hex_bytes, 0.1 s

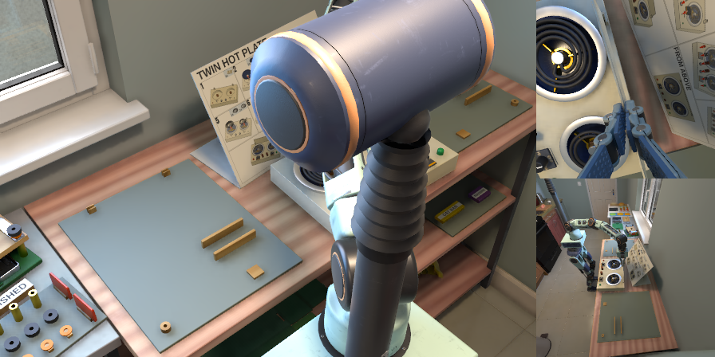R 157 921 1310, -2 100 2, -60 -3 80, 3. Base. Camera 1085, -1 67 75, 100 1 0

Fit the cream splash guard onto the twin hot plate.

7FD7FD838800800800FFF800800800
